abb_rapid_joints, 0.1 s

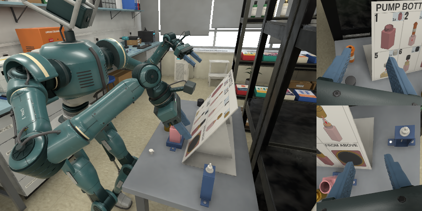R joints 69 35 -53 101 -118 87 38, 560 -121 193, 47 27 -84, 30 -94 -13, 50. L joints 16 59 20 121 -111 79 2, 481 386 280, 82 -21 -53, -30 -95 -8, 60. Torso joints 395. Base. Camera 654 -551 499, -35 81 -46, 92 39 -3
T_ROB_R: MoveAbsJ [68.8,35.0,-52.6,101.2,-118.3,87.1,38.5], vmax, fine, tool0;
T_ROB_R: g_MoveTo 50.0;
T_ROB_L: MoveAbsJ [15.8,59.1,20.4,120.7,-110.6,78.7,1.5], vmax, fine, tool0;
T_ROB_L: g_MoveTo 59.7;
Set_torso [395.3];
Set_base [0.0,0.0,0.0];

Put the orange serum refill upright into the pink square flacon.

T_ROB_R: MoveAbsJ [71.4,31.4,-55.9,90.0,-122.2,88.2,36.9], vmax, fine, tool0;
T_ROB_L: MoveAbsJ [28.8,60.4,3.4,108.8,-111.7,80.1,3.5], vmax, fine, tool0;
Set_base [-0.1,-0.1,0.0];
